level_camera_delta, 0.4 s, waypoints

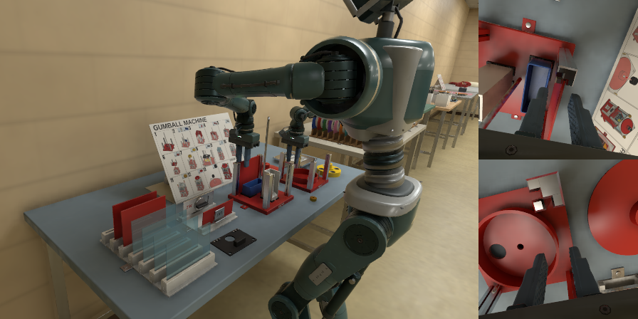R 267 449 1317, -1 100 1, -77 -1 64, 28. L 38 397 1100, 2 100 1, -77 1 64, 26. Base. Camera 1255, 2 33 94, 100 -6 0

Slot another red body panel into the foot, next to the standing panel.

R500500500 L455447447
